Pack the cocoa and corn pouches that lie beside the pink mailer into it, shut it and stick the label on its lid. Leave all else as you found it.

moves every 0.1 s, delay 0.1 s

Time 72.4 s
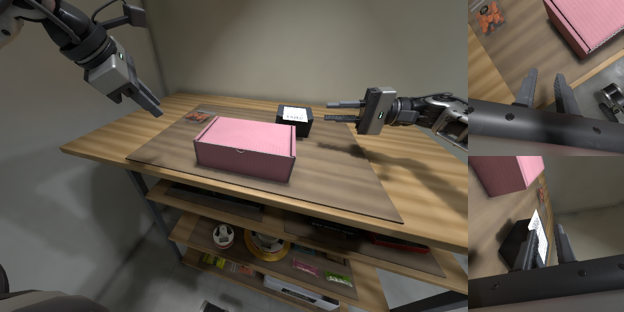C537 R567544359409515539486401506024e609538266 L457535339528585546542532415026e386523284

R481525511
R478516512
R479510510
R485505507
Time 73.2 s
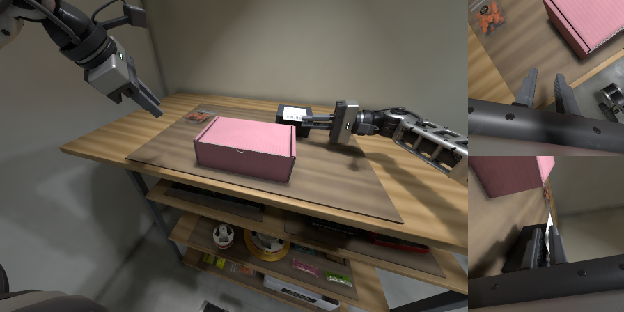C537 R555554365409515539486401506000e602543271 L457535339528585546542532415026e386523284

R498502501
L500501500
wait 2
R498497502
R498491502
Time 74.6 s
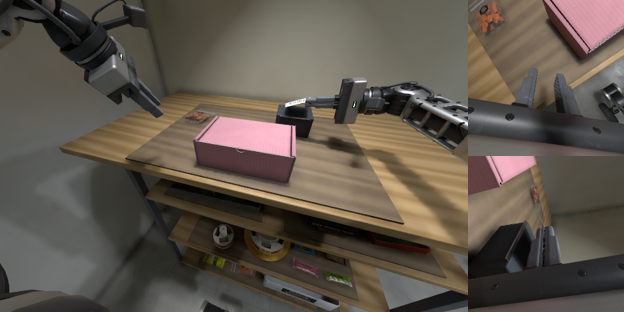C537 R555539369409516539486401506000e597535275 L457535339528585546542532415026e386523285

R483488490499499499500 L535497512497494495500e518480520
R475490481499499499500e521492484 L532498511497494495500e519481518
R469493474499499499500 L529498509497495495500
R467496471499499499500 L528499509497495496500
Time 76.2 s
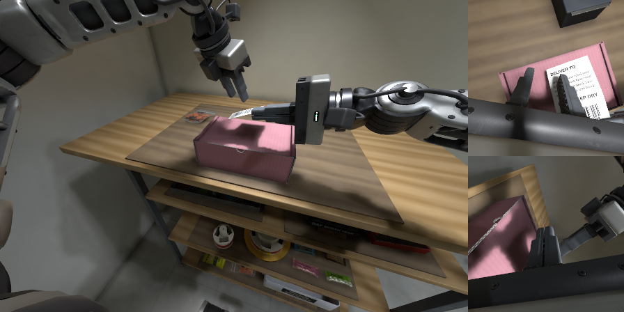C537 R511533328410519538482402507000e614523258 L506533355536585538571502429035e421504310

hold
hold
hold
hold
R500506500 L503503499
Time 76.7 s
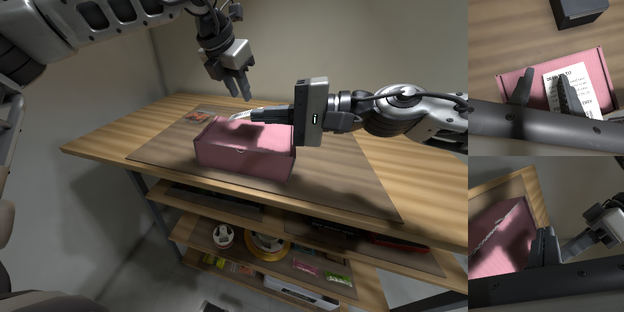C537 R511534328410519538482402507000e614523259 L507533356536585538571501430035e421504310

R500512500499500498500 L507506499
R501513500498500497500 L510510499
R500510500498500496500 L510511498
R500510500498500494500 L510512498
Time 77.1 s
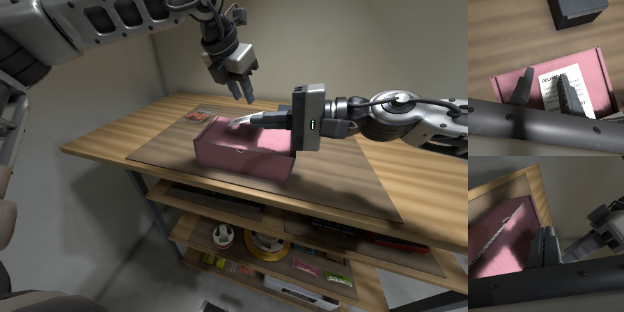C537 R511537328410522538480402509000e614524259 L509535355536585538571501430035e423504311

R500510500497500493500 L510513498
R500511500496500491500 L508514498
R500512500496500490500 L507514497
R500512500495500489500 L505513497
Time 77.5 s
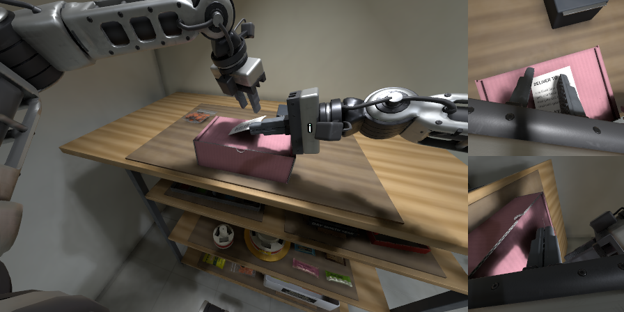C537 R511543328414535536468406513000e611515260 L514542354536585538571501430035e426506313

R500512500495500489500 L504512498
R499511500496500489500 L501511499
R500509500496500491500 L500509500
R500505500498500495500 L500509500
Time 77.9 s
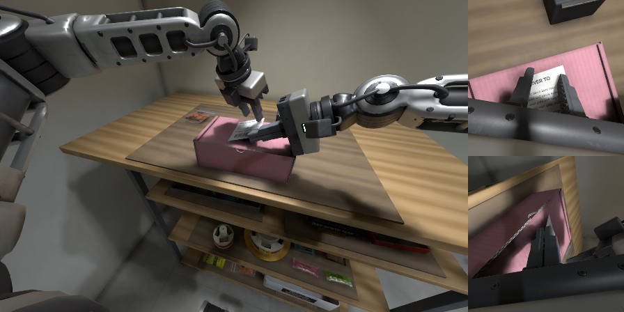C537 R511547328419549534455413519000e607507261 L515546354536585538571501430035e426507314

L501510500
R500500500 L500510500
L499508500
L500505500
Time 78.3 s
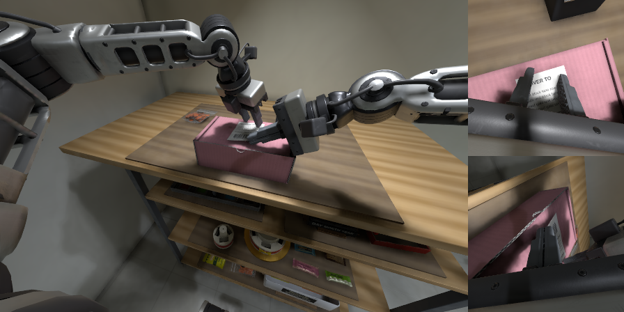C537 R511548328422553533451415520000e605505261 L515551354536585538571501430035e425509314

hold
hold
R500501500500500500513
hold
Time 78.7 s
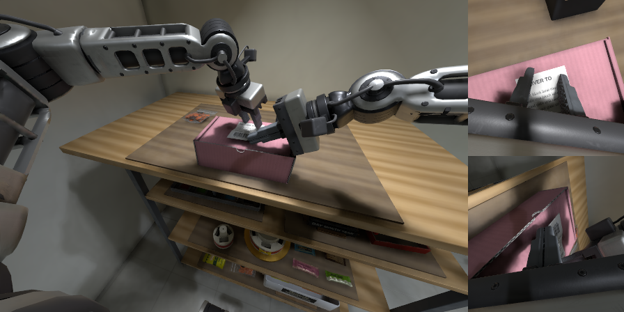C537 R511548328422553533451415520000e605505261 L515551354537585539571501430035e425509314

R500500500 L500503501
hold
hold
R500499500
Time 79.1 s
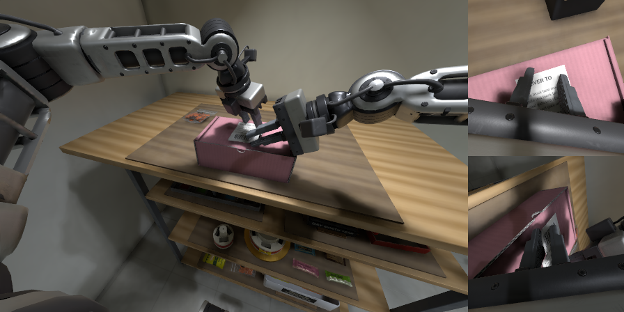C537 R511548328422553533451415520013e605505261 L515551354537585539571501430035e425509314

R500498500
R503496499
R506495498
R510493496
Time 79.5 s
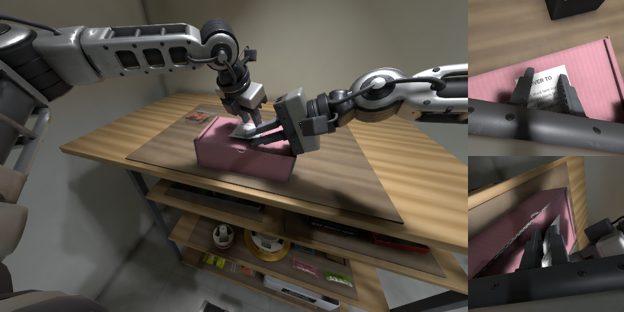C537 R511547328422553533451415520013e606504261 L515551354537585539571501430035e425509314

R513492495
R514491495
R513491495
R509494497
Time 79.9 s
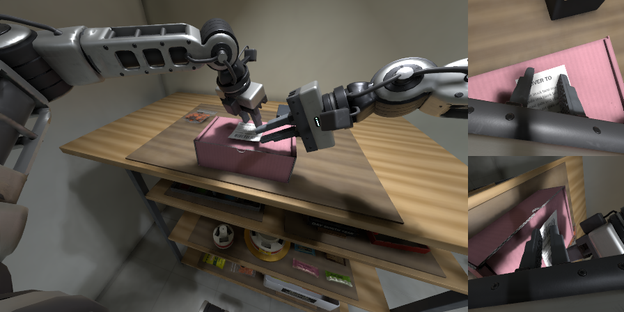C537 R516544326422553533451415520013e609504256 L515551354537585539571501430035e425509314

R504498499
hold
hold
R501499500499500500503 L500502500
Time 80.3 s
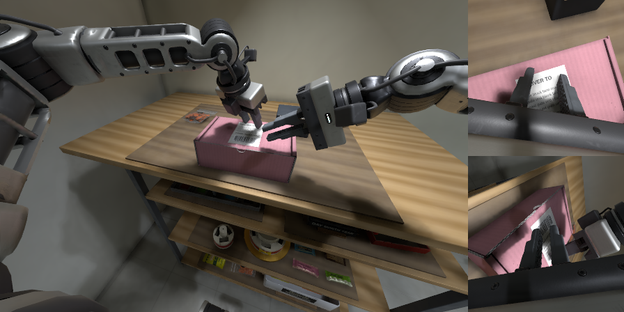C537 R519542325422553533451415520013e611504254 L515551354537585539571501430035e425509314

R506496498e501494494 L499496499
R512492496500500499506e504494489 L498491494
R516490493 L495491482e492492494
R518489492499500498512 L493499473
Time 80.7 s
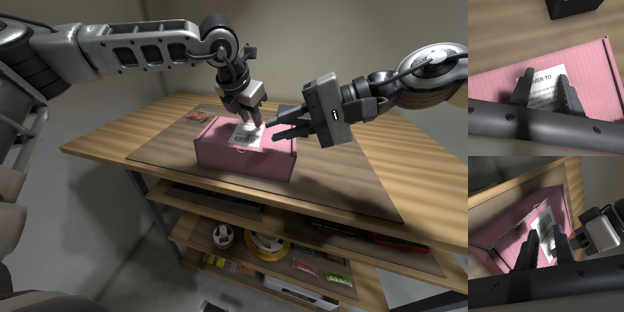C537 R521541324422553533451415521022e612502252 L515549352536585538571501430035e425509314

R519491491498499498500 L494506479
R519494491498499497515 L497511490
R518495492498499497500 L499509497
R517496491498499496514 L500503499
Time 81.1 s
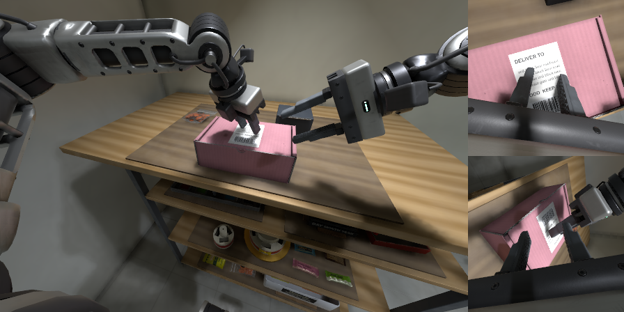C537 R530537320423556531448417522049e615502245 L513551344536585538571501430035e421508312

R516498491498499496500 L499496497
R514499491498499497511 L498491494
R512499492499499497500 L495492483
R510500493499499497508 L493499474
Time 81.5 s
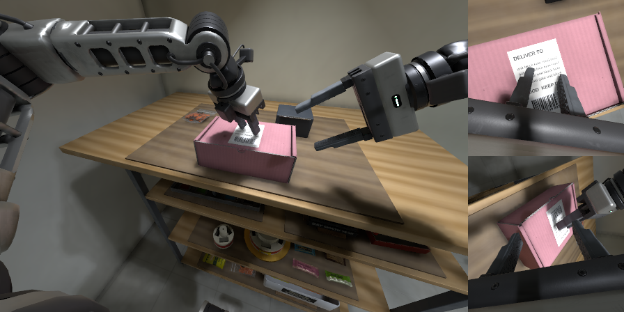C537 R536536316426561529444421523074e617502240 L512549343536585538571501430035e421507311

R508501494498499497500 L494506480
R506501496 L497511491
R504501498 L499509497
hold
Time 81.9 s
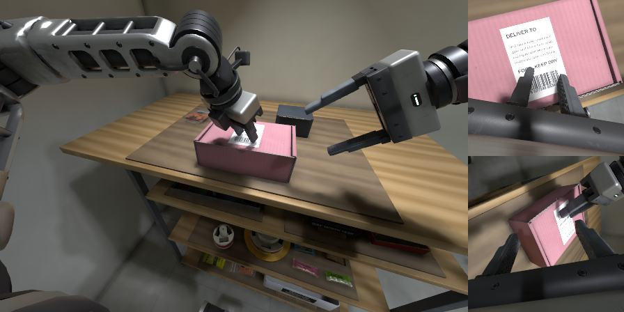C537 R540536314428564527440423524082e618502238 L510551335537585538571501430035e418508310

R501500500
hold
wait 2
L499495500
L496486501499500500512
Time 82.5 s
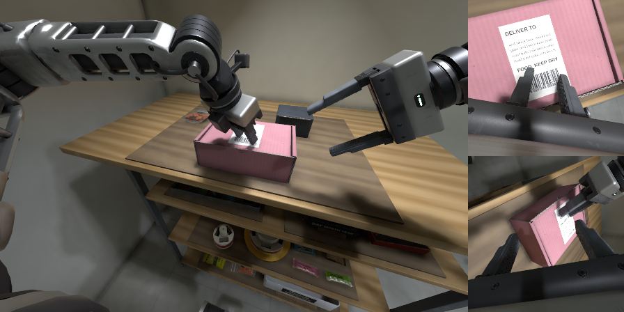C537 R541536313428564527440423524082e619502238 L510551335537585539571501430035e418508310

L485472502500500500500e487492489
R500500500500500499500 L472463503500500500529e478493483
L458463504e468501479
L449470505500500500516e463510477
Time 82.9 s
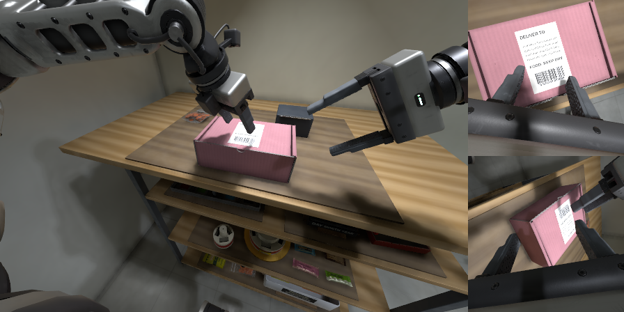C537 R541536313428565527440424524082e618502238 L503541335537585538571501430069e412505306

L449478505e465514477
L456485505e472514480
L474493503
L491498501
